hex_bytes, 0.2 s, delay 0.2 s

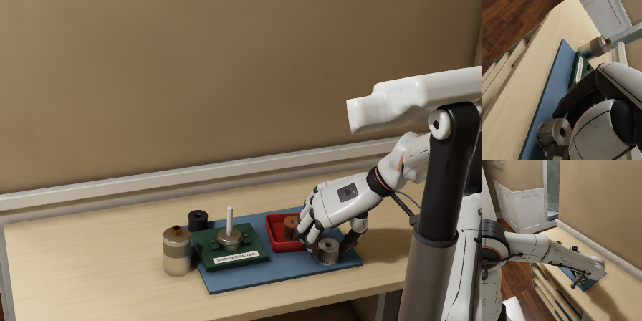R 221 1047 1382, -5 95 31, -99 0 -17, 38, tips 22 37 176, 30 96 178, 5 96 178, -17 92 173, -39 94 155. Base. Camera 1095, 1 52 86, 100 -3 0

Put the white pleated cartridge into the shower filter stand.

7C680B764800800800D538008008007F77EF7F68008008008007F48007FF7EA800800800800
